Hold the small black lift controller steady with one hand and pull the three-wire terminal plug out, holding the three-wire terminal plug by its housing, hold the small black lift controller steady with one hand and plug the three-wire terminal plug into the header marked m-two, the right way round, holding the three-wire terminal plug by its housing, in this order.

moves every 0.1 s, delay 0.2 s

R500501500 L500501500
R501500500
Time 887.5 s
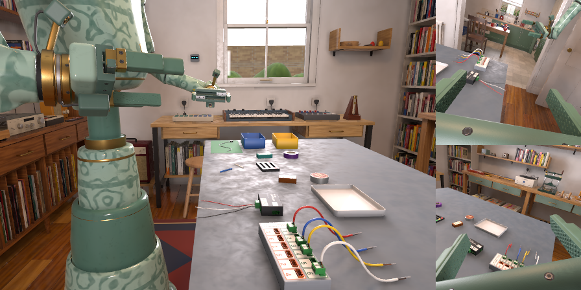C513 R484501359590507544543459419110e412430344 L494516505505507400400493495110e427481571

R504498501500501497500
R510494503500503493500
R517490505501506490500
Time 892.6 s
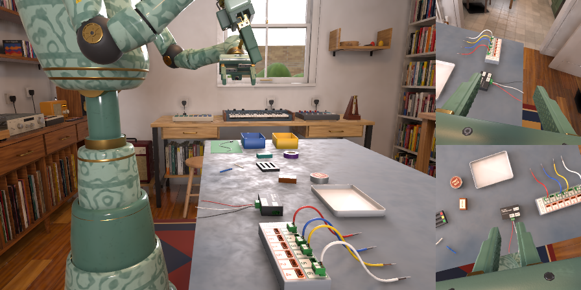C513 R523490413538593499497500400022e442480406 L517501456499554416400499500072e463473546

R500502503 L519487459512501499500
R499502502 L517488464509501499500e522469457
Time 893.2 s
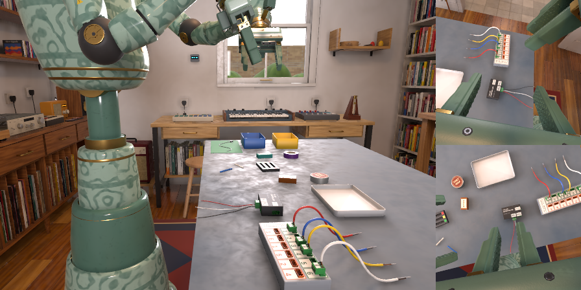C513 R523491414538593499497500400022e442481407 L529492432497571429400500503072e479454521

R500501500500499500500
hold
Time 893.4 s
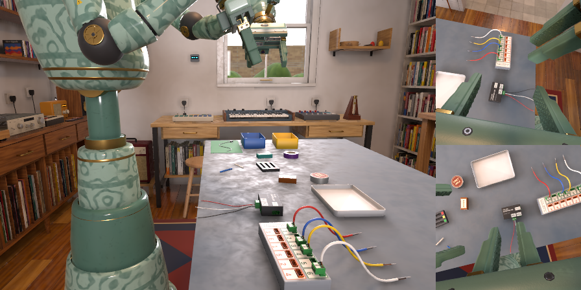C513 R523491414538593499497500400022e442481407 L530491430498571429400500503072e479453519

hold
hold
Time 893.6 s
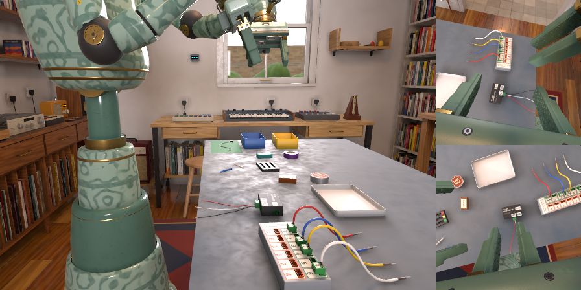C513 R523491414538593499498500400022e442481407 L530491430498571429400500503072e479453519

L500500500
R499501501
R499502501
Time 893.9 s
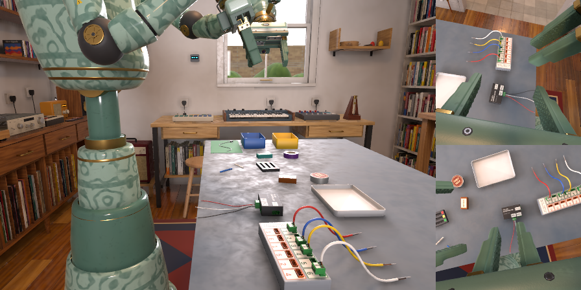C513 R523491414538593499498500400022e442481407 L530491430498571429400500503072e479453519

hold
hold
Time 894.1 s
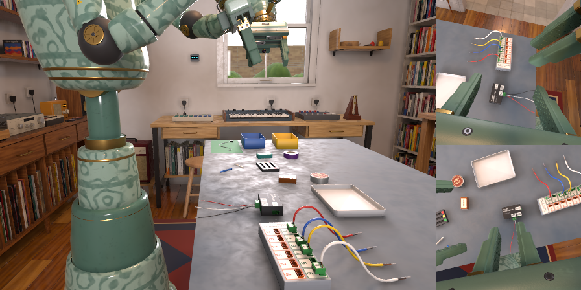C513 R523491414538593499498500400022e442481407 L530491430498571429400500503072e479453519

hold
R500502500 L500502500
R500505500e501504501 L499505500e503502502
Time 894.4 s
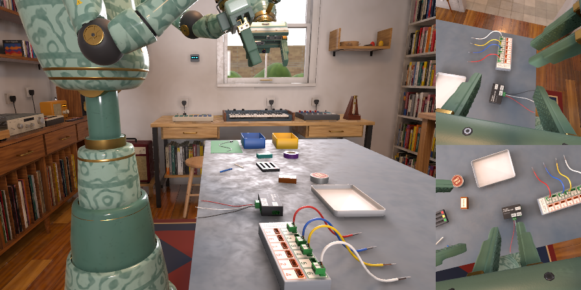C513 R523491414538593499498500400022e442481407 L530491430498571429400500503072e479453519

R499509500e501509503 L499509500e505505505
R499514501e502514504 L500514501e506509505
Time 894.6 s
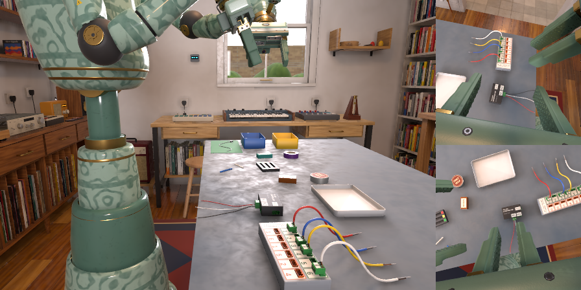C513 R523492414538593499498500400022e442482407 L530492430498571429400500503072e479453519

R500518500e502518504 L500518500e506513505
R500522500e501521504 L500522500e506516504
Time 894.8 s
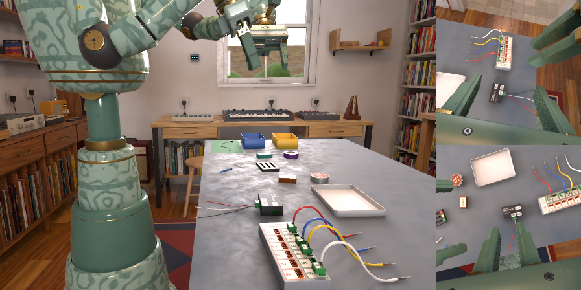C513 R523495414538593499498500400022e442485409 L530495430498571429400500503072e480455520

R500525500e500522507 L500525500e505517504
R500526500e499522507 L500526500e504518503
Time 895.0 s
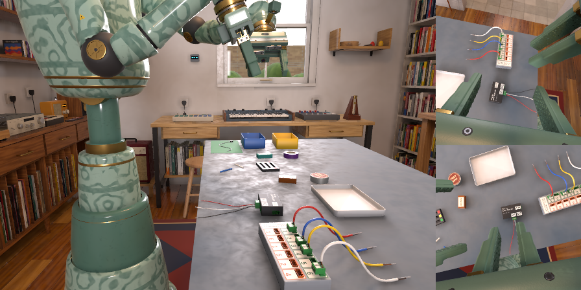C513 R523499414538593499498500400022e442489410 L530500430498571429400500503072e482459521

R500523500e501521503 L500523501e504518503
R500521500e502520501 L500521500e504518503
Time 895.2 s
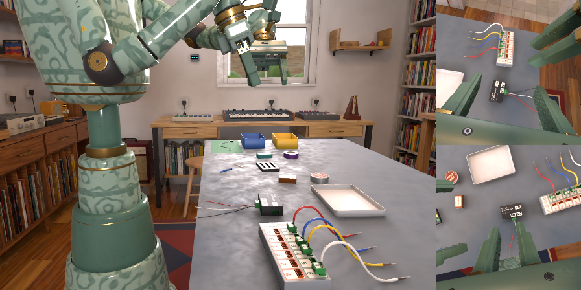C513 R523505414538593499498500400022e441494412 L530505430498571429400500503072e482463522

R499521500e502521501 L499521500e504519503
R499522500e501521501 L499521500e504519503
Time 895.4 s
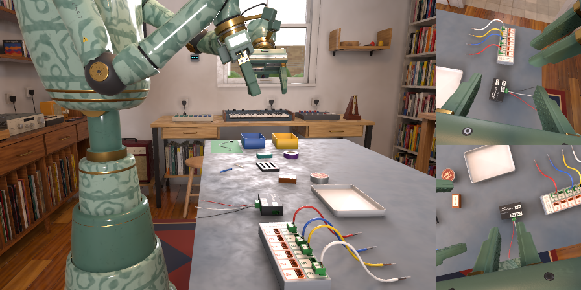C513 R523510414538593499498500400022e441499412 L530510430498571429400500503072e483467522

R500521500e502520500 L500521500e504518503
R500520500e503520500 L500520500e504518503
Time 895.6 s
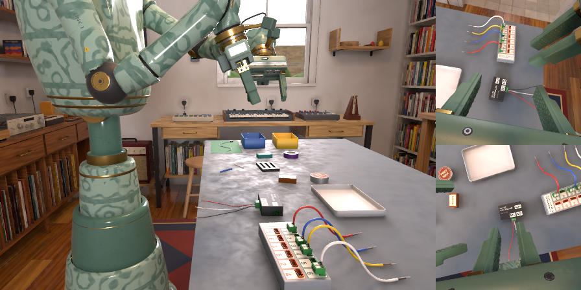C513 R523514414538593499498500400022e441504413 L530515430498571429400500503072e484472523

R499521500e502521501 L500521500e504519503
R499521500e502521500 L500521500e505519503
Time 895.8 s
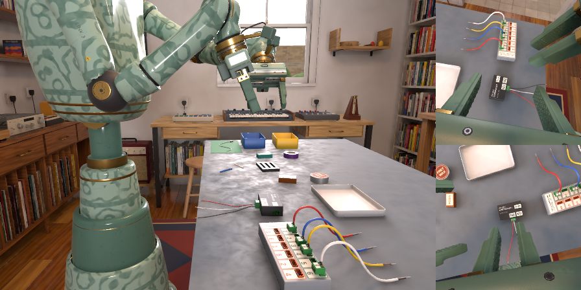C513 R523519414538593499498500400022e441508413 L530519430498571429400500503072e485476524

R500522501e502521500 L499522500e505520503
R500521500e503521499 L499521500e505520504
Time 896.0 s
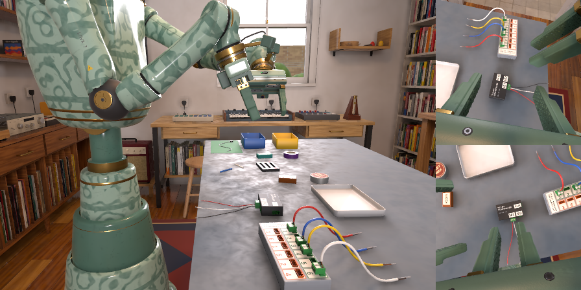C513 R523523414538593499498500400022e441513414 L530523430498571429400500503072e486480524

R500521500e503521500 L500521501500500501500e505519504
R500521500e503521499 L500521501e505520504
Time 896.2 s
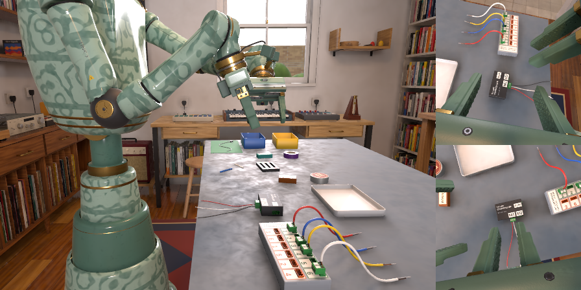C513 R523528414538593499498500400022e442518414 L530528430498571429400500503072e486485525

R500521500e503521499 L500520500e505520504
R499522500e503521499 L499521500e506520504
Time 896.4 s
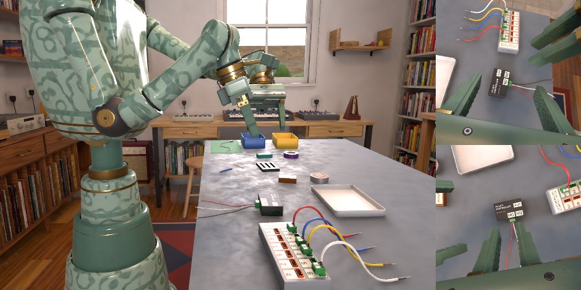C513 R523532414538593499498500400022e442523414 L530532430498571429400499503072e487489526

R499523500e502522500 L499523500e506520504
R500522500e503521499 L500522500e506520504
